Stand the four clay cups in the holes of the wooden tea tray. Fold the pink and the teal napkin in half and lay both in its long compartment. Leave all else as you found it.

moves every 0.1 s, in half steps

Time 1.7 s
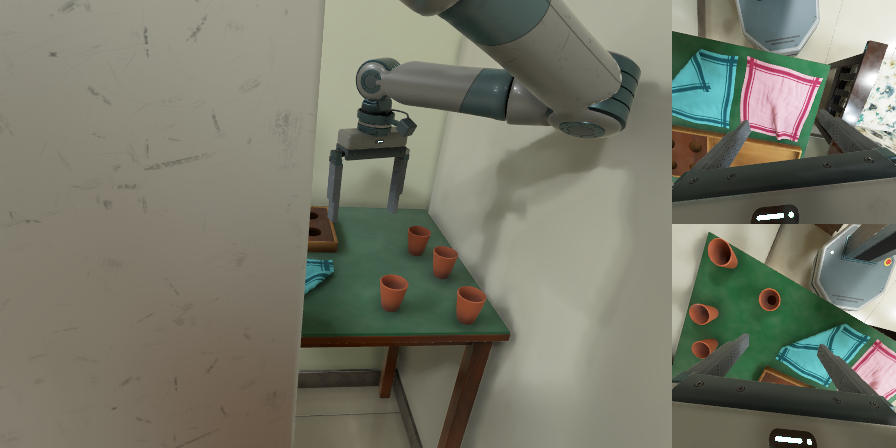C527 R521600462500600500410500457128e589524411 L407600450500600500410500457128e342533396

R499498498 L499498498
B502504495
B508515481
B516529464
B522540452
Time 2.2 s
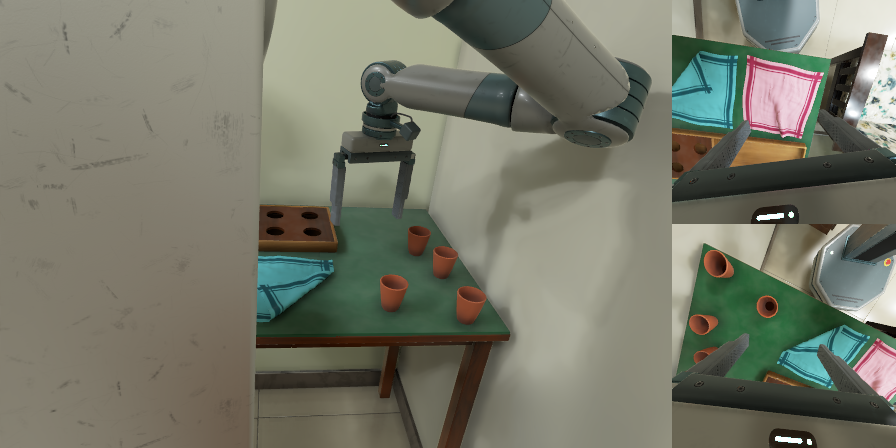C527 R523600457499600500407499464128e586524404 L408599454499600500407499464128e339533402

B525546446
L492500497 B526546445
R501498497 B522540452
B516528465
B508513482
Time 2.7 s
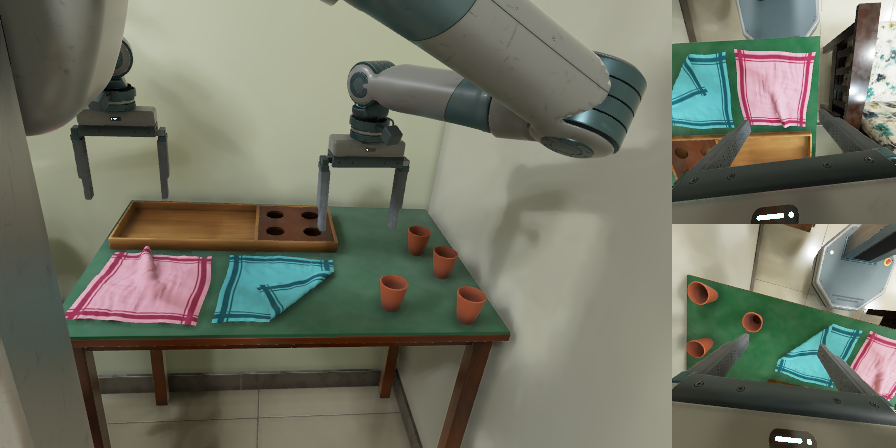C527 R517600446500600500402500480128e573524381 L404600463500600500402500480128e329533425

hold
hold
hold
hold
hold
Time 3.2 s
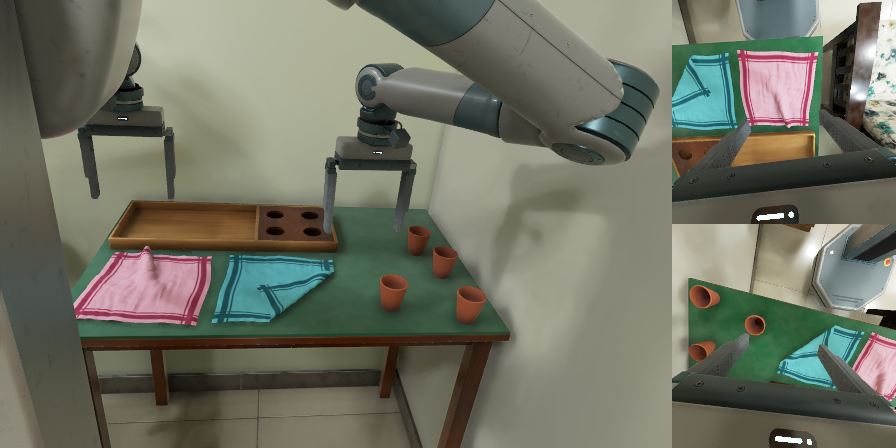C527 R520600446500600500402499480128e573524380 L406600463500600500402500480128e329533426

hold
hold
hold
hold
hold
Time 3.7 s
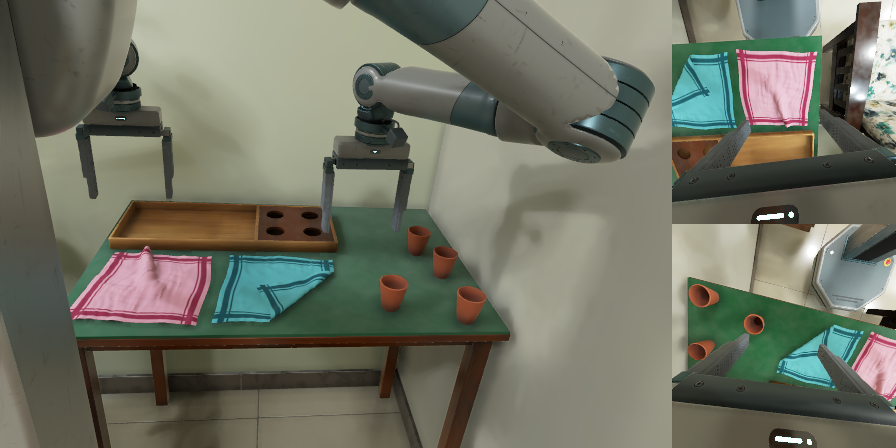C527 R519600446500600500402500480128e573524380 L406600463500600500402500480128e329533426

hold
hold
R504502498501506497500 L495500498500494500497
R511508500505512496493 L493504494500488500489
R520516501508524493500 L490508491501476497500
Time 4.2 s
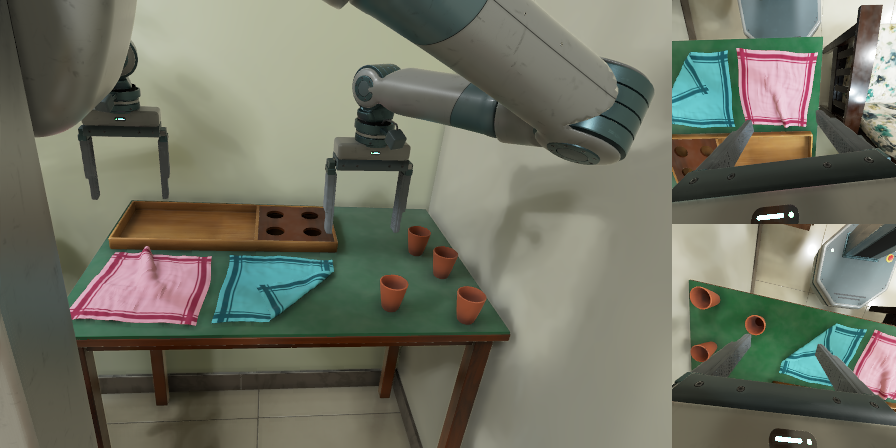C527 R520601446501600501401501484121e573524380 L405600463500600500403500476117e329533425

R527522502511532491495 L485514489501468497492
R532528504515540489500 L480516489500460496500
R535530505517542489494 L478518489498458496491
R537532506519544488500 L478520488498456496500
R537532506520544490495 L478520489498454496492
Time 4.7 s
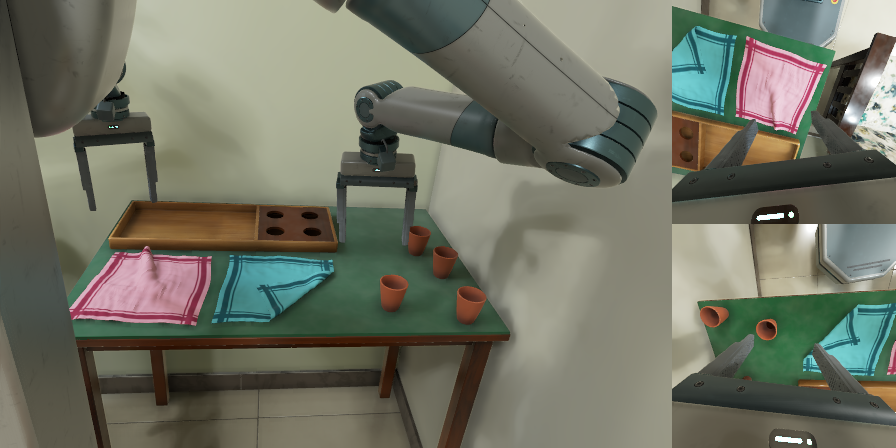C527 R527607448510599510401509513104e571528374 L401604461502600500414502450092e325538421

R539532506520544492500 L478520488500454496500
R536532505520544492495 L479520487500454496492
R539530506523544493500 L479518487498454496500e487530469
R536532505523544493494 L478520488498454496491e490530470
R538532504524544495500 L478520488498454496500e490530470
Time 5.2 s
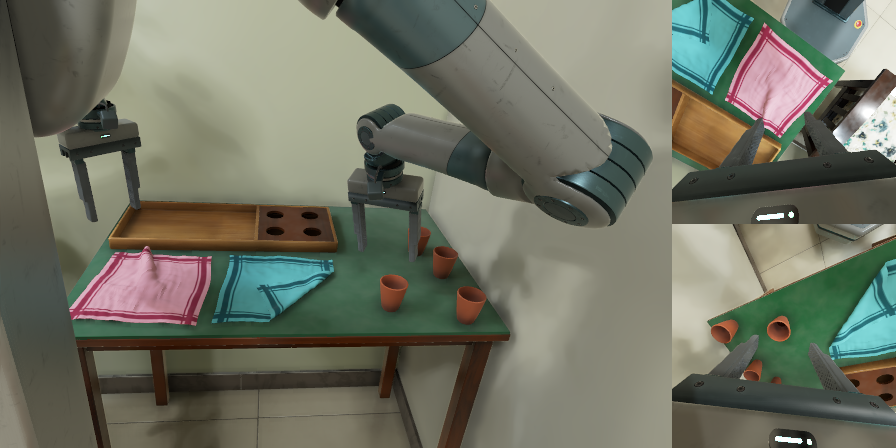C527 R535614449519596520411509544094e567537365 L397608459505600500435503424075e322543415

R537530506526542494495 L478520488498454496492e488528470
R536530505526542494500 L478518489498454496500e490526470
R535526505524538496500 L478520489497454497492
R527522502521530498500 L478520488497454497500
R520516501514522498500 L478520488497454497491
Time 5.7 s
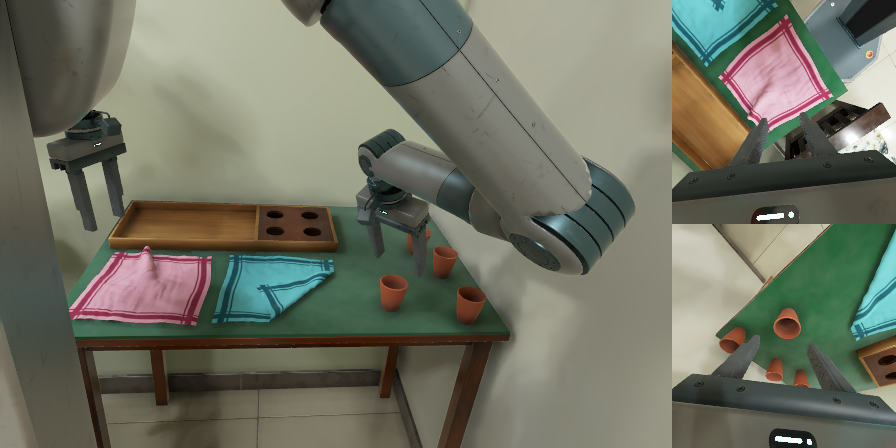C527 R542621451528592529426501567089e560546356 L393613457508600500463503407050e319549408

R511508500 L478520488497454497500
R504502500504506498500 L478520489497454497493
R500498500 L478518489497456497500
L480518489498460496497
L485512491498468496500
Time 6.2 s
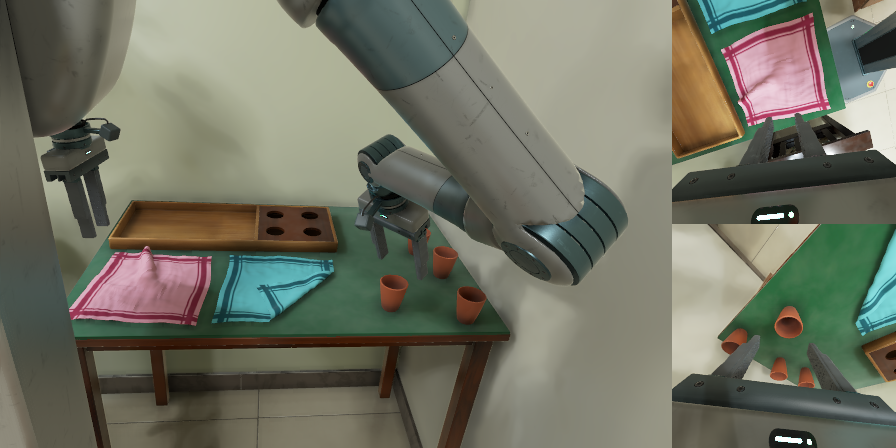C527 R543621451530591529429500570089e558548354 L389617455510600500494501400040e316553402

L488510492498476496500
hold
hold
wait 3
L498498496
R498496496 L498498494
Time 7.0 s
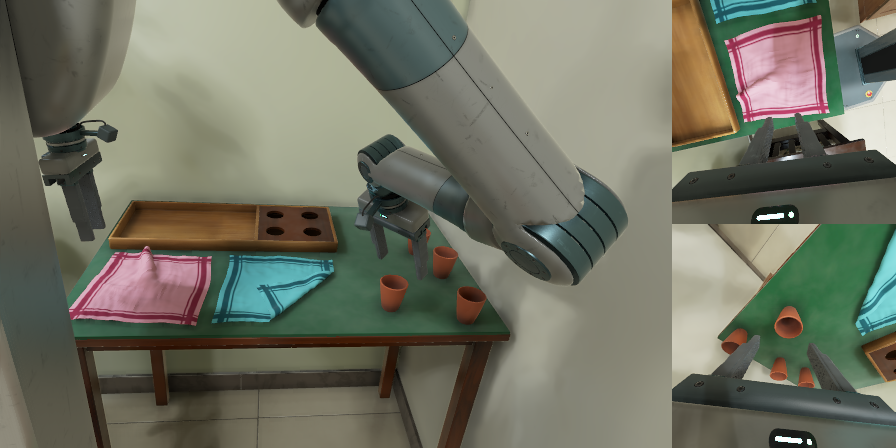C527 R543621451530591529429500570089e558548354 L388618455511599500502500400040e315555399

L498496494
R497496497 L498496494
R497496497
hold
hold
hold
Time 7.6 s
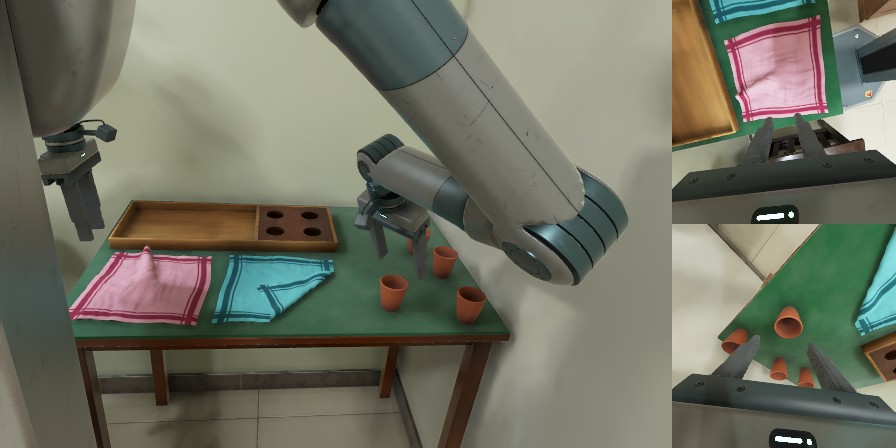C527 R543621451530591530429500570089e558548354 L388618454511599500502500400040e315555399

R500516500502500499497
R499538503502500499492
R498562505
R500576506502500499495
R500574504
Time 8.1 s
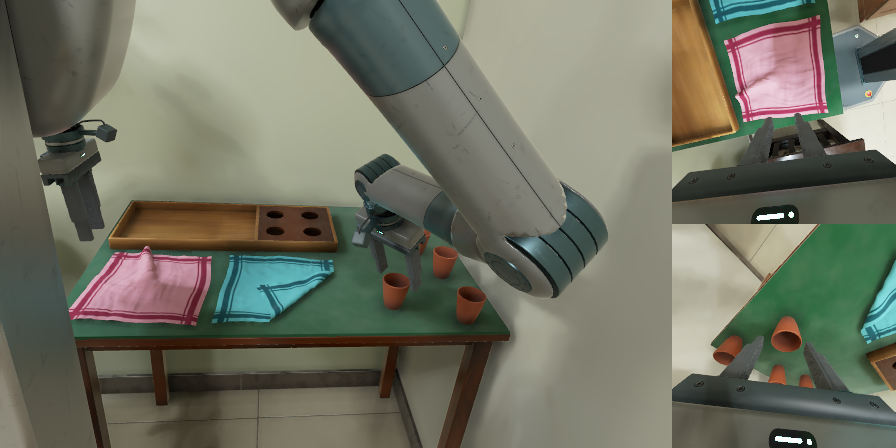C527 R543632452530590530429500570076e554552354 L388618454511599500502500400040e315555399

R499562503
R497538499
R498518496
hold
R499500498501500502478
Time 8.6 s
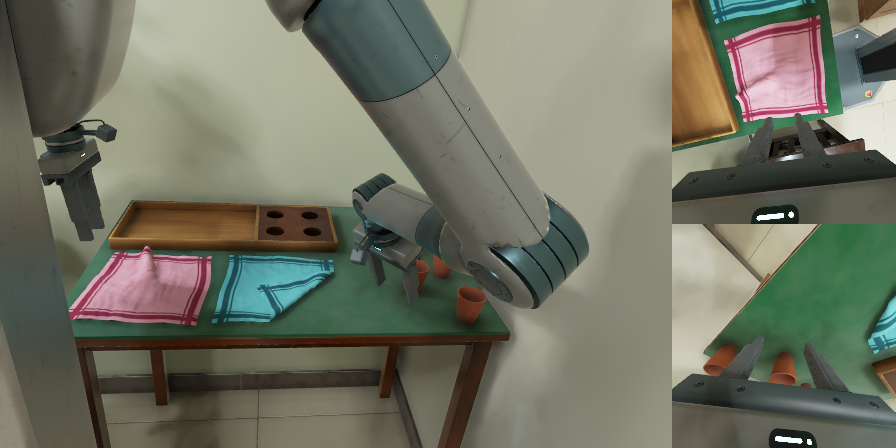C527 R543638452530590531429500570076e551555354 L388618454511599500502500400040e315555399

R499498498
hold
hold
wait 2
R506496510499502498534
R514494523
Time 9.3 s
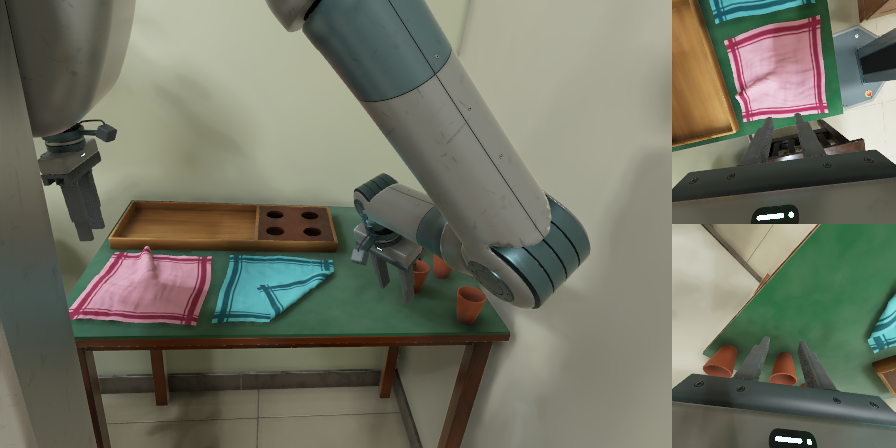C527 R544638452530591531429499570054e551555354 L388618454511599500502500400040e315555399

R524492538
R531492544
R537494548
R539496547e511490547
R541498548
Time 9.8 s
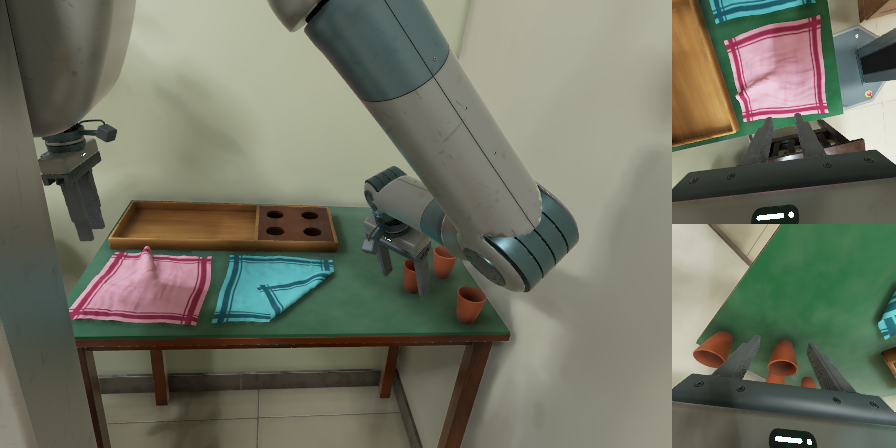C527 R550638462530590530430500571088e552555362 L388618454511599500502500400040e315555399

R542500543500500500490
R539500538
R532500530
R521498519
hold
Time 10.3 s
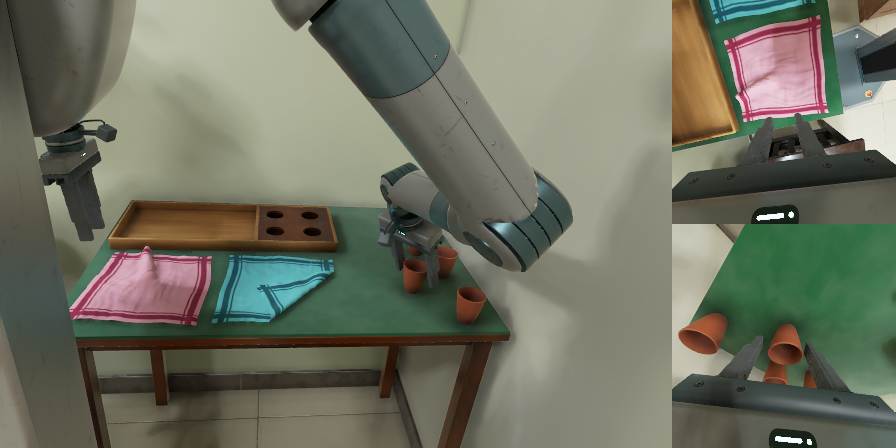C527 R558638469530591530430500571078e553553369 L388618454511599500502500400040e315555399

hold
R499498498500500500476
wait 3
R499498498500500500495
hold
hold
R499480498
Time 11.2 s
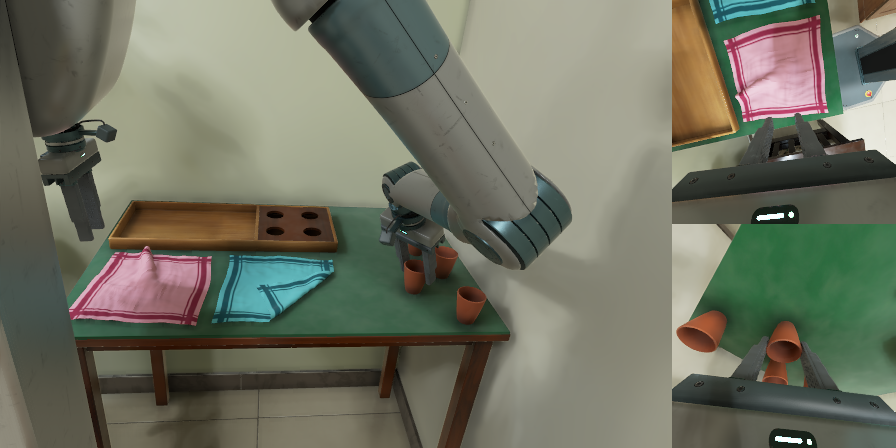C527 R558638470530591530430500571057e553553369 L388618454511599500502500400040e315555399

R496460500
R488428507
R473408518
R448416541
R422440562
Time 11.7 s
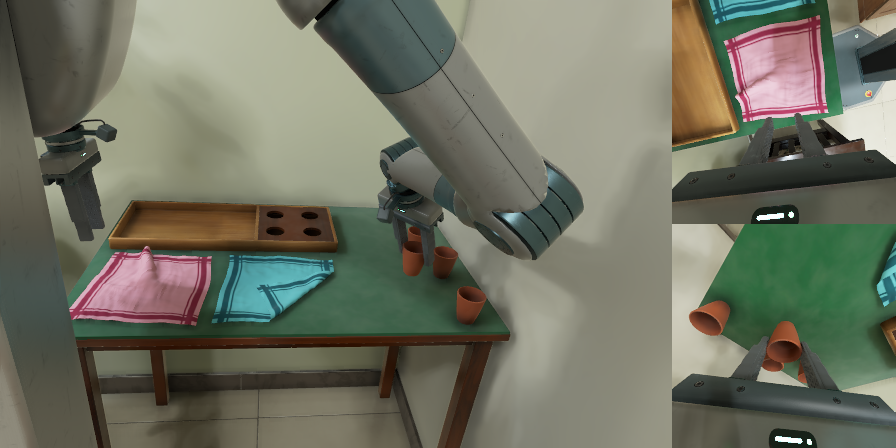C527 R554626473530591530430500571057e556550371 L388618454511599501502500400040e315555399

R405470578
R395486586
R391498588
R389500589e417538599
R389500587502498499500
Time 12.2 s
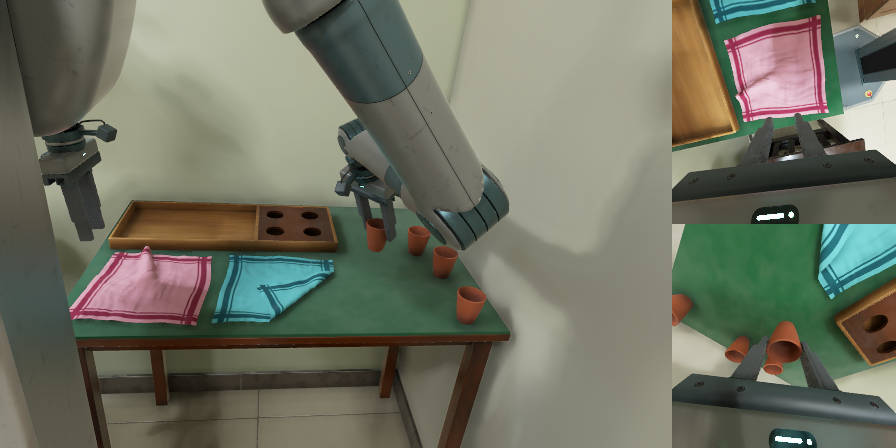C527 R534623490530591529430501571057e542559390 L388618454511599500502500400040e315555399

R389500589
R389502589
R391502588
R389502589
R389500587
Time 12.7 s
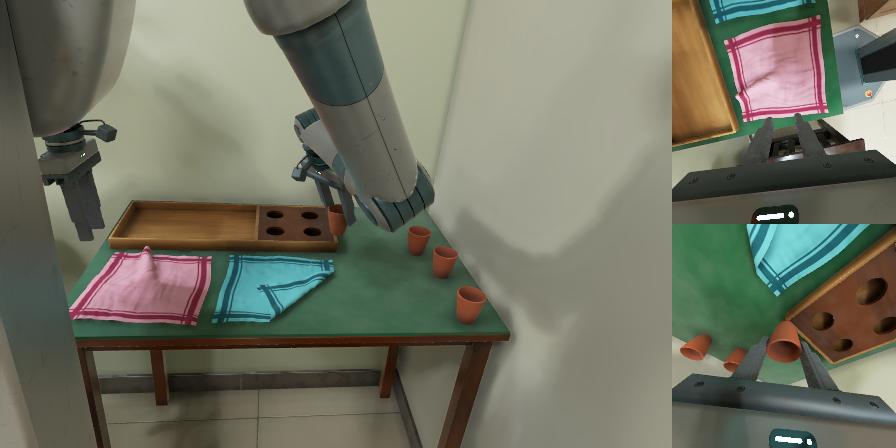C527 R512624509530591529429501571057e522563409 L388618454511599500502500400040e315555399

R389500589
R390500586
R390500586
R392500585e389462593
R394500585
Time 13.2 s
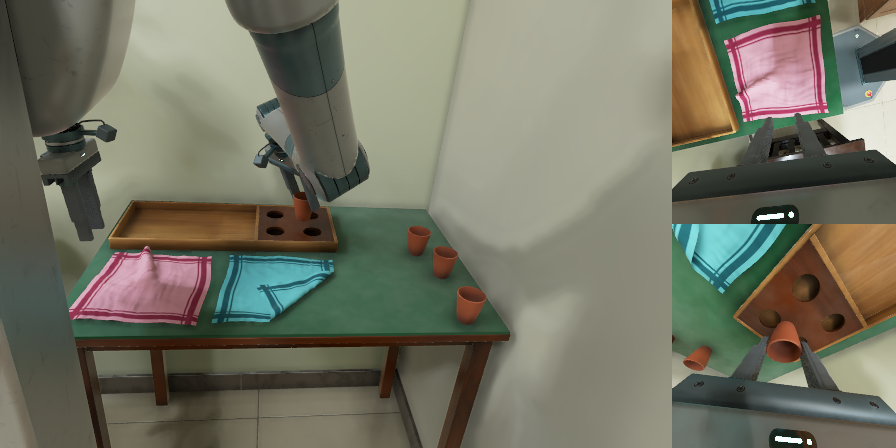C527 R489625527530591529429501571057e500560428 L388618454511599500502500400040e315555399

R403500579
R420500563
R440498544
R464498523
R484496509
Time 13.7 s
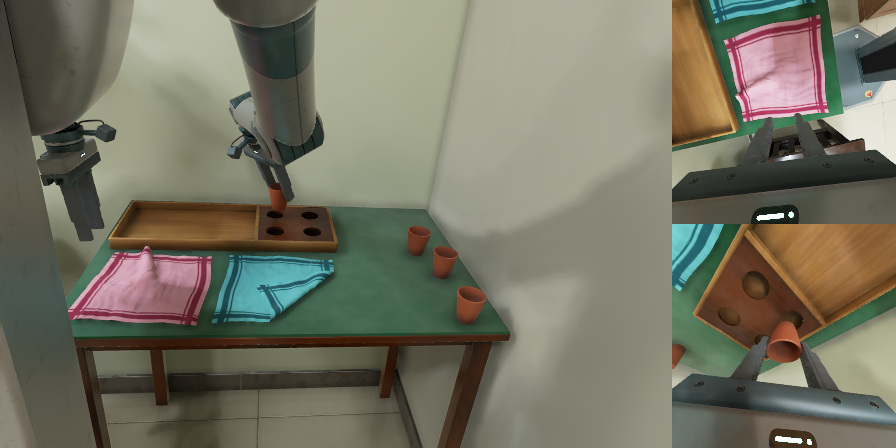C527 R474626540530591530429501571057e483552440 L388618454511599500502500400040e315555399

hold
hold
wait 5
R501498497
hold
hold
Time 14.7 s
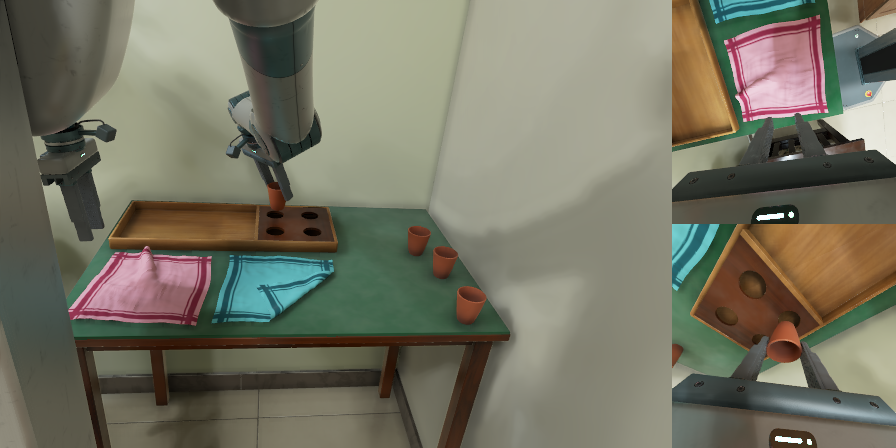C527 R473626541530590530429500570057e482551441 L388618454511599500502500400040e315555399

hold
R497510497
R494526496
R494538496
R495540498501500502500
R497538499
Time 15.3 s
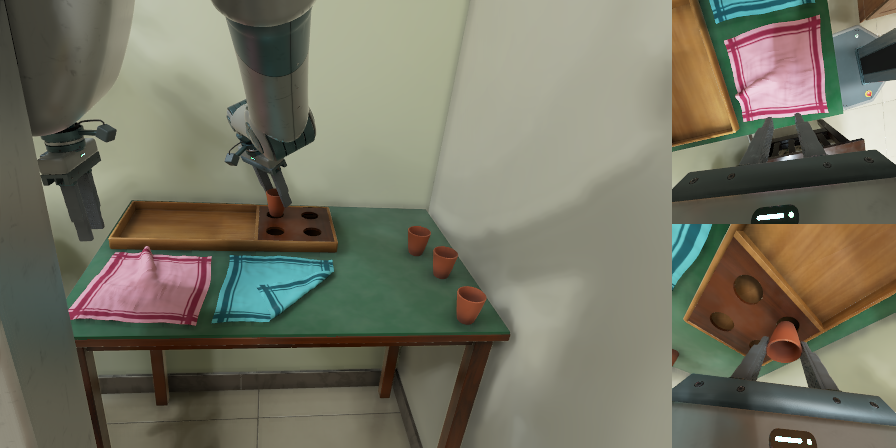C527 R473632541530591530429500571057e479551441 L388618454511599500502500400040e315555399

R499532498501500502519
R500522496
hold
hold
hold
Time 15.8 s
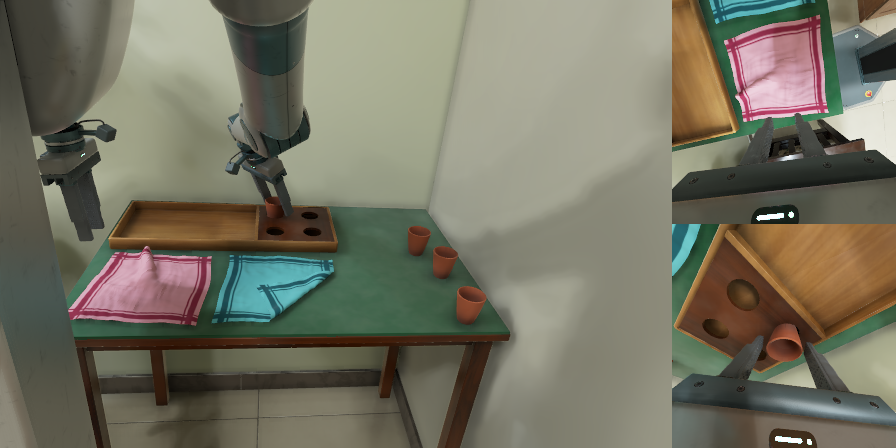C527 R473636541530591530429500571076e477550442 L388618454511599500502500400040e315555399

hold
R499478498
R501458497500500500504
R515432494
R534422488
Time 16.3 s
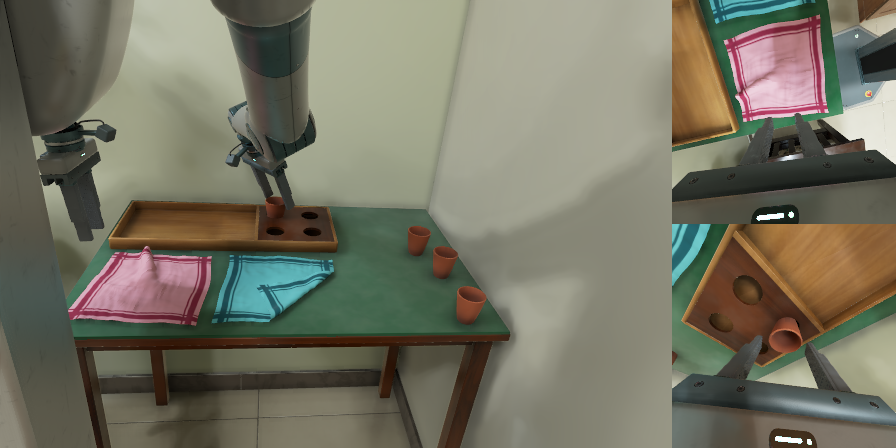C527 R473630541529591530429500570080e480551441 L388618454511599500502500400040e315555399

R571438477
R601466467e591518469
R625488462e601518463
R635496460500500500503e603514460
R634498458e599510457
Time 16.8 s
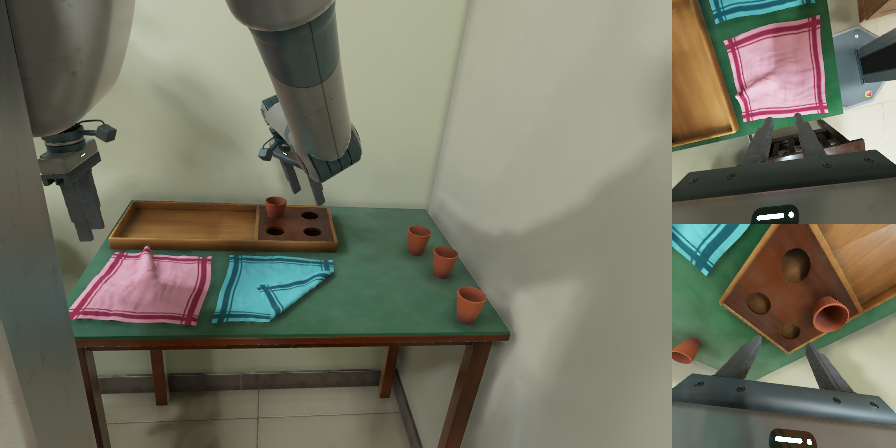C527 R495624534529591530429500570083e499556433 L388618454511599500502500400040e315555399

R634498458
R634498458
R634498458
R634498458
R634498458499500498503
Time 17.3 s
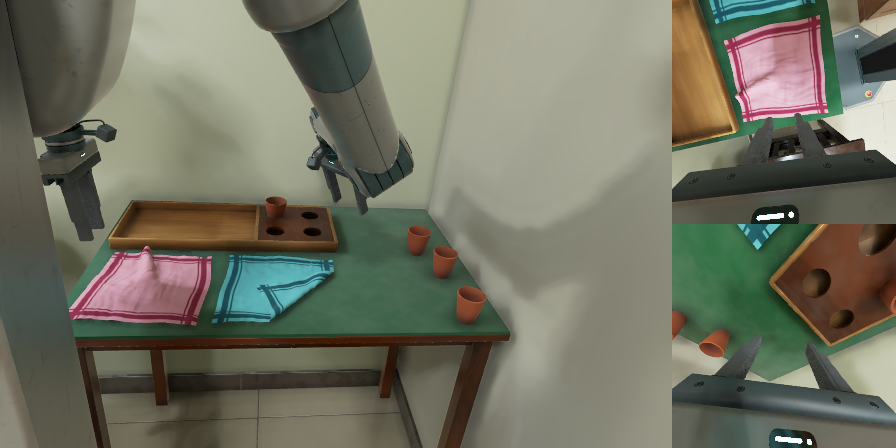C527 R523624526529591530429500570085e519556423 L388618454511599500502500400040e315555399

R635498460
R633498461
R634498458
R632498459e572472464
R628498458
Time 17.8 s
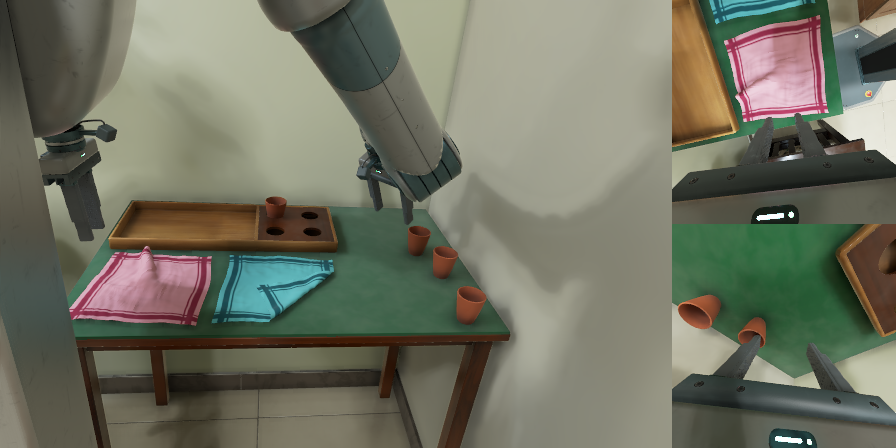C527 R551625518530591530429500570086e534553414 L388618454511599500502500400040e315555399

R619496462
R596496469
R571496477
R540496486
hold
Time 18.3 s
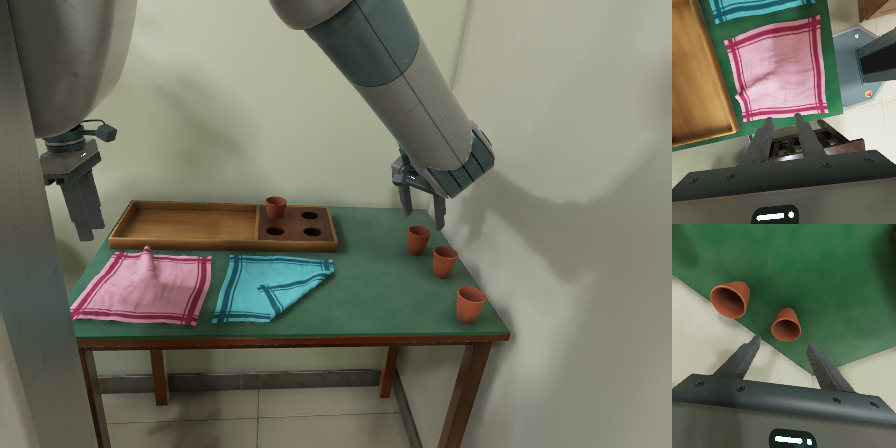C527 R568625513530591530429500570086e544548409 L388618454511599500502500400040e315555399

hold
hold
hold
R497512499
R498530501500500500493
R496550502
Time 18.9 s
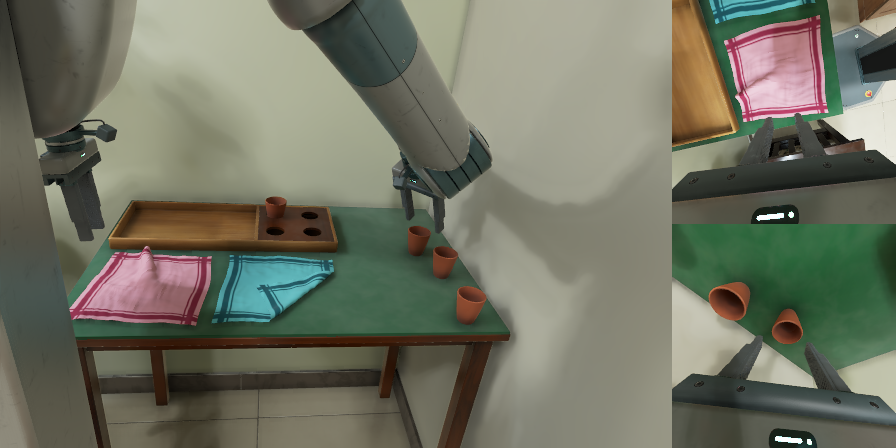C527 R568628513530591530429500570079e543549409 L388618454511599500502500400040e315555399

R496560502502500499497
R496556500
R497548497
R498528496
hold
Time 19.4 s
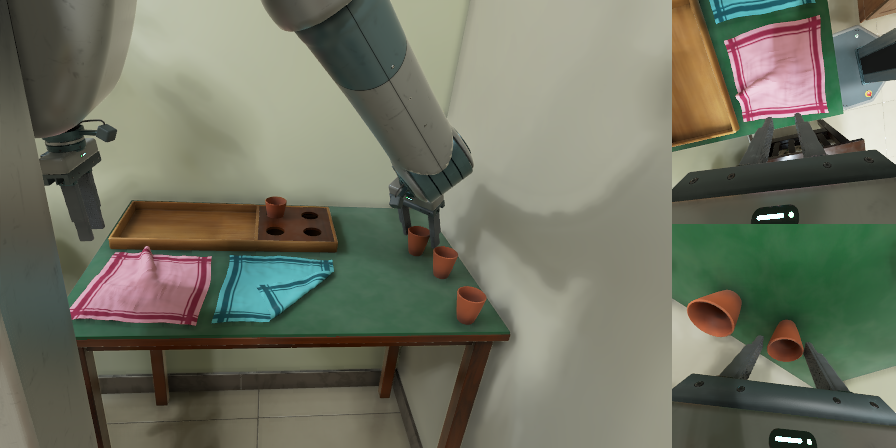C527 R568638514530591530429500570076e538552412 L388618454511599500502500400040e315555399

hold
R499498498500500500477
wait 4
R498496496500500500495
hold
hold
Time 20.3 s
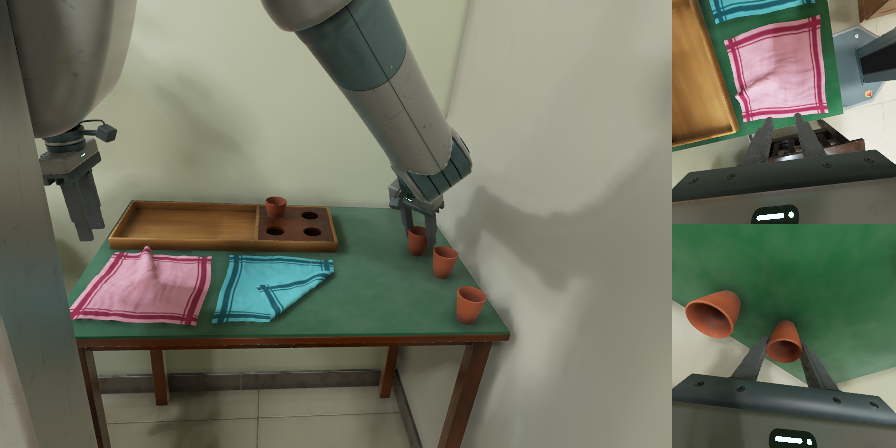C527 R568639514530591530429500570057e537552412 L388618454511599500502500400040e315555399

R499478498
R497456499
R484426504
R466408512
R434418525
